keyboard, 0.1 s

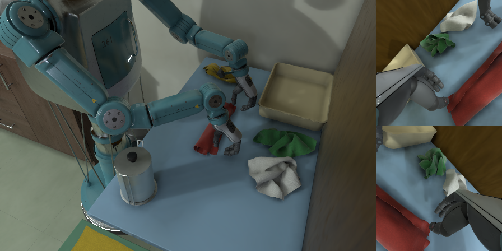R 115 745 660, -26 96 11, 88 28 -37, 25, tips 15 27 124, 21 66 125, 4 67 125. L 200 743 882, -24 96 13, -84 -28 46, 25, tips 15 -27 124, 21 -67 125, 4 -67 125. Base. Camera 1582, 0 70 72, 100 0 0

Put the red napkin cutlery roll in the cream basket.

R> a1 r10 w1 k1 l1 z5 thumb 0 -2 0 index 0 1 0 middle 0 1 0 L> d1 r10 w5 l1 z4 thumb 0 2 0 index 0 -2 0 middle 0 -1 0
